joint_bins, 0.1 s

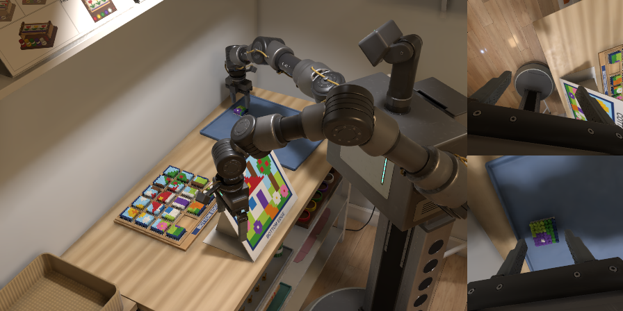R joints 68 91 -140 38 -34 45 37, 55 -902 61, -9 -3 -100, -42 91 0, 65. L joints 136 -13 -139 84 -30 50 -166, 536 -19 337, 0 0 -100, 0 -100 0, 110. Torso joints 748. Base. Camera 959 887 1330, -34 -71 -61, -89 45 -3

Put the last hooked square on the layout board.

128 128 128 128 128 128 128 150 128 128 128 128 128 128 128 255 128 128 128 128
